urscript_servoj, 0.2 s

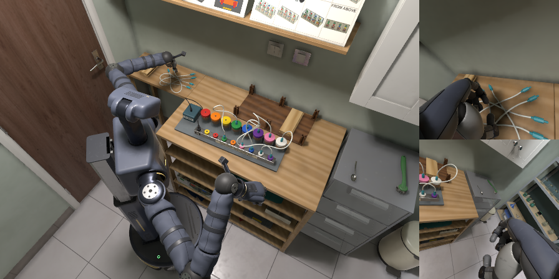R joints 95 76 -52 123 88 -100 45, 422 -325 1228, 0 0 -100, 100 0 0, 15, tips 17 26 106, 17 68 108, 6 43 74, -10 40 66, -21 39 59. L joints 85 114 -94 98 52 -65 89, 297 749 1000, 18 4 -98, -1 -100 -4, 10, tips 17 -29 106, 17 -65 108, 6 -44 74, -10 -40 66, -22 -39 59. Torso joints 722. Base. Camera 194 -706 2204, 12 57 -81, 97 -24 -3
servoj([1.6619, 1.3242, -0.9117, 2.1489, 1.5308, -1.7394, 0.7781]) # right
rq_move(215) # right
set_thumb([0.017, 0.026, 0.106]) # right
set_index([0.017, 0.068, 0.108]) # right
set_middle([0.006, 0.043, 0.074]) # right
set_ring([-0.010, 0.040, 0.066]) # right
set_little([-0.021, 0.039, 0.059]) # right
servoj([1.4902, 1.9830, -1.6408, 1.7092, 0.9083, -1.1325, 1.5516]) # left
rq_move(228) # left
set_thumb([0.017, -0.029, 0.106]) # left
set_index([0.017, -0.065, 0.108]) # left
set_middle([0.006, -0.044, 0.074]) # left
set_ring([-0.010, -0.040, 0.066]) # left
set_little([-0.022, -0.039, 0.059]) # left
set_torso([0.722])
set_base([0.000, 0.000, 0.0000])

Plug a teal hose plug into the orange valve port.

servoj([1.4680, 1.8579, -1.7348, 1.6193, 0.8001, -1.0388, 1.6971]) # left
rq_move(227) # left
set_index([0.017, -0.066, 0.108]) # left
set_little([-0.021, -0.039, 0.059]) # left
